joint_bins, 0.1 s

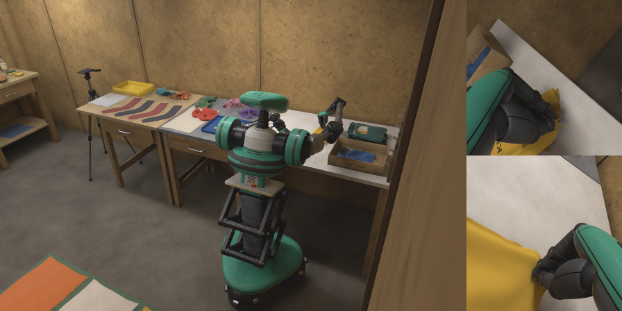R joints 98 23 -63 38 97 -81 -60, 705 -178 65, -1 -2 -100, 32 95 -3, 0, tips 12 45 123, 21 48 125, 1 52 127, -12 47 121, -28 49 109. L joints 70 28 -58 122 83 -80 -25, 355 -60 47, 5 -5 -100, 30 95 -3, 0, tips 13 -40 125, 22 -50 126, 2 -48 126, -12 -47 122, -28 -49 110. Torso joints 140. Base. Camera -1395 -652 1164, 74 42 -53, 46 -89 -5

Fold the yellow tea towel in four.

128 124 128 123 128 128 125 1 128 128 128 128 128 128 128 128 128 128 128 128 128 128 128 127 131 129 129 128 128 127 0 128 128 128 128 128 128 128 128 128 128 128 128 128 128 128 128 128 128 128
